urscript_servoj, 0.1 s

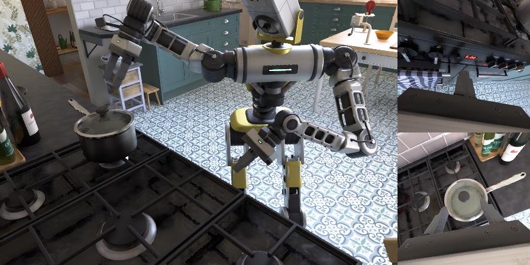R joints 53 125 -23 119 -85 93 61, 262 -527 1167, 31 -46 -83, -83 -56 0, 75. L joints 41 9 -67 115 -145 67 31, 344 -162 893, 26 -73 -63, -84 -49 23, 0. Torso joints 373. Camera 1056 -252 1446, -86 -3 -51, -1 100 -4
servoj([0.9285, 2.1819, -0.4060, 2.0722, -1.4806, 1.6279, 1.0732]) # right
rq_move(81) # right
servoj([0.7141, 0.1577, -1.1626, 2.0044, -2.5314, 1.1699, 0.5386]) # left
rq_move(255) # left
set_torso([0.373])

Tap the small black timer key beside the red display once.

servoj([0.6744, 0.1006, -1.2142, 1.8764, -2.6018, 1.1272, 0.5453]) # left
